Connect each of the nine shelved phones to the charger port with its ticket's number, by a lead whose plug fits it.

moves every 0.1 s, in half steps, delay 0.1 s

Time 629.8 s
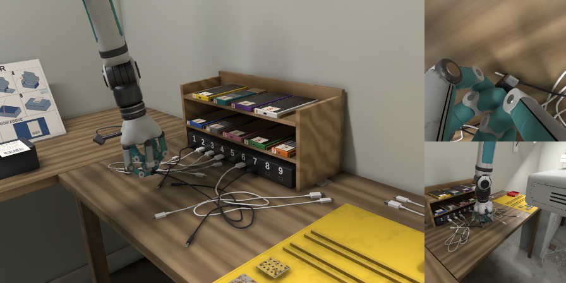C520 R455603486517599499572488568014t500486632i479507591m508514632r514501615l510491616e425444463

R502498501518522505500
R502498501518522505500
R501498503518524505500
R501498503518524508500
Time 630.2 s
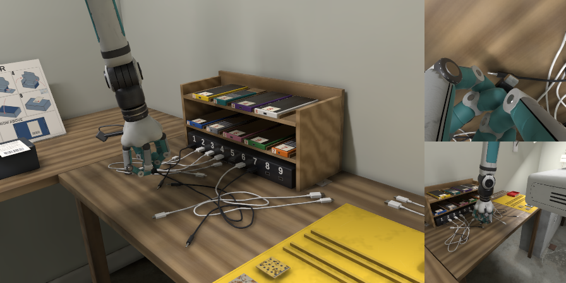C520 R456603487513599510585483551014t500486632i479507591m508514632r514501615l510491616e428443459

R501500503518522508500
R502500501516522509500
R502500501516522509500
R502500501517524510500
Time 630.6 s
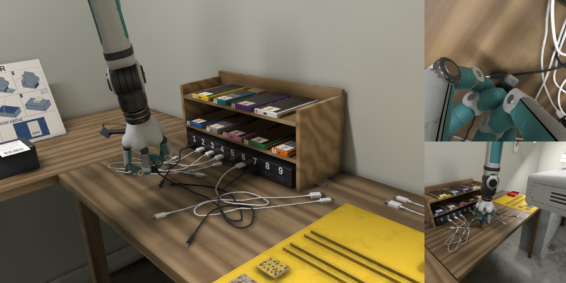C520 R456603489510598520592483535014t500486632i479507591m508514632r514501615l510491616e431443457

R501502503516524511500
R501502503516522513500
R503502504516522516500
R503502502515522518500
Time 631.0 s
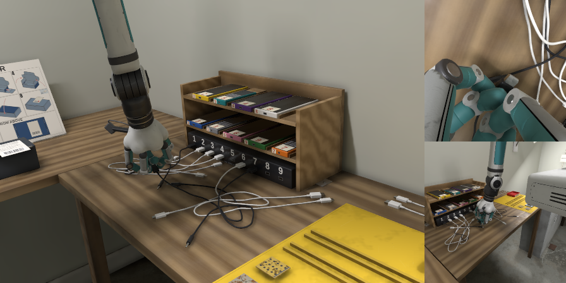C520 R456603490505595530598489516014t500486632i479507591m508514632r514501615l510490616e434444455

R502502501513522521500
R502502501512522523500
R502502501511522522500
R502500501510520524500
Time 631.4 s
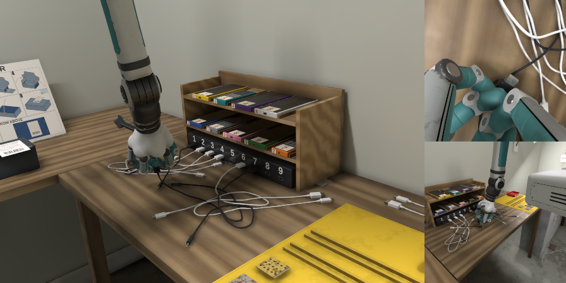C520 R457604491496592539600505499014t500486632i479507591m508515632r514501615l510491616e439447452

R500500500507516520500
R502502501506512515500
R504500500502514508500
R508500498501516503500
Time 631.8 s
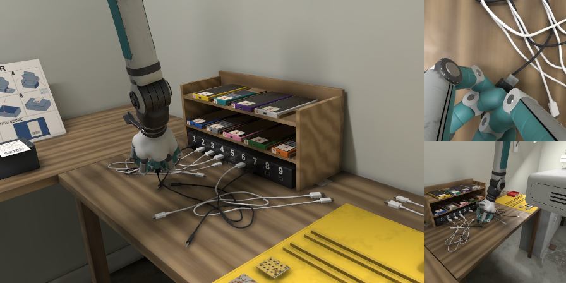C520 R457605492489589544598518488014t500486632i479507591m508515632r514501615l510491616e443450450

R512500495500522500500
R515502494500530500500
R516502495500534500500
R518502496500532500500
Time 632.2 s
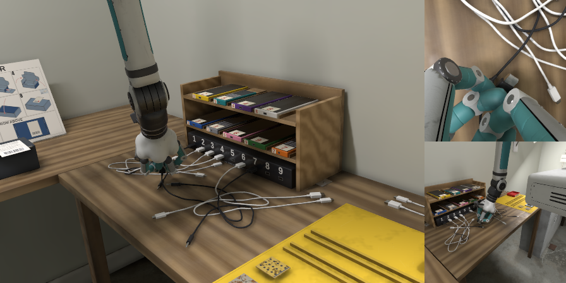C520 R460605492497589545593519469014t500486632i479507591m508514632r514501615l510491616e443450450

R518502496501532498500
R518502496501532498500
R518502496500532500500
R521502496500532500500
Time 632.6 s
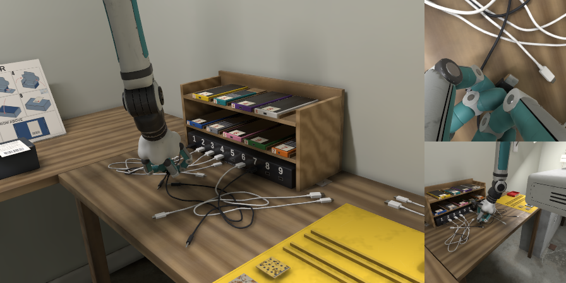C520 R465606491508589545583519447014t500486632i479507591m508514632r514501615l510490616e443451451

R532506500500530500500
R545510505500526500500
R547508506500518500500
R537506503501512498500
